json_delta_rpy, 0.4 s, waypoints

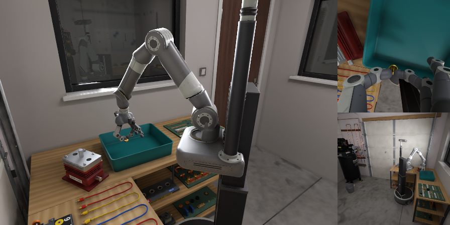R 529 -97 182, 0 0 -100, -52 -85 1, 2, tips 0 -16 157, 30 95 176, 0 10 159, -30 95 176. Base. Camera 9 858 753, 24 -90 -35, -97 -25 0

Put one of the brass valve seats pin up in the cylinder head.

{"arm": {"position": {"x": 81.8, "y": 127.0, "z": 11.4}, "rotation": {"roll": 0.2, "pitch": -0.2, "yaw": 0.1}, "grip": 0.00, "thumb": {"thumb_x": 0.0, "thumb_y": 3.9, "thumb_z": -2.0}, "index": {"index_x": 0.0, "index_y": -0.2, "index_z": 0.1}, "middle": {"middle_x": 0.0, "middle_y": -5.9, "middle_z": -3.1}, "ring": {"ring_x": 0.0, "ring_y": -0.2, "ring_z": 0.1}}}
